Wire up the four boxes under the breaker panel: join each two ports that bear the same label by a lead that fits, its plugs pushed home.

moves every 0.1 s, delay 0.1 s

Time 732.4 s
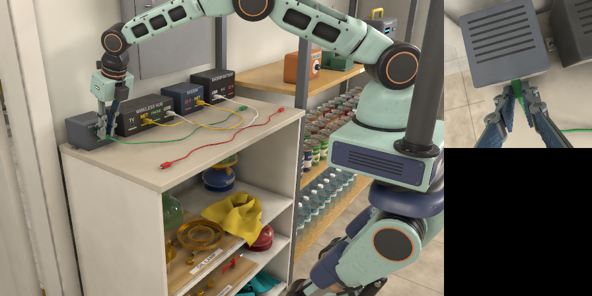C523 R415601526474594521561500579013e515508493

R501500500
hold
hold
R500500501500500500521
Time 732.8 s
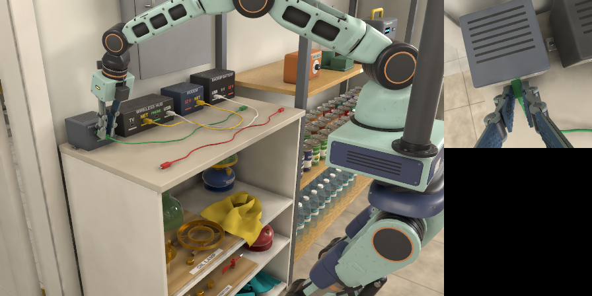C523 R415601526473594520561500579013e515507493

hold
hold
R500500499
R502497499
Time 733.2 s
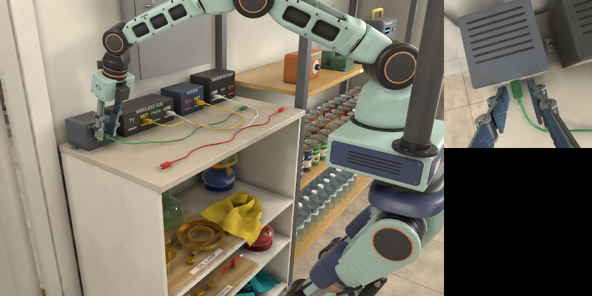C523 R415601526473594520561500579035e515507493

R509484496500501500500
R518471496500503500500
R532473512500510500500
R544484532500517500500e520469494
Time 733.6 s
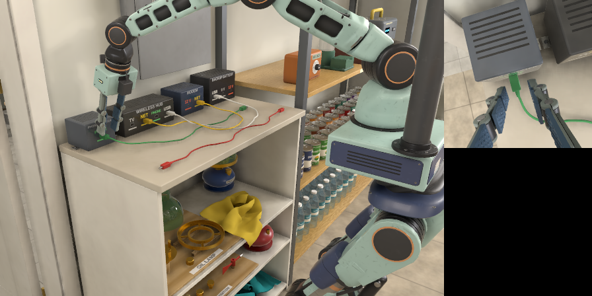C523 R421593525473594521564501577035e521496491

R550493544500521499500
R550495546500522499500
R549497548500522499500
R549498549500522499500
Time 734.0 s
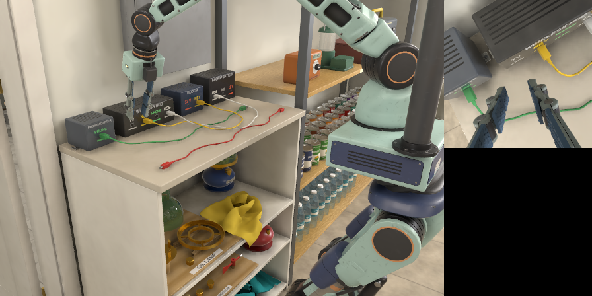C523 R442590544481594528584501554035e528486491

R550498548500522499500
R550499547500523499500
R549500547500523500500
R549501547500522500500
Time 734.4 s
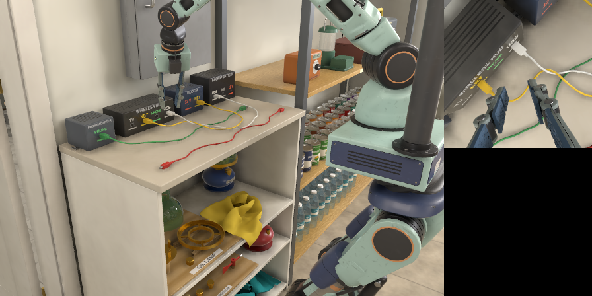C523 R463589565492594533597501523035e532482496

R549501547500522499500
R549502547500522499500
R548504547500522499500
R550504547501522499500
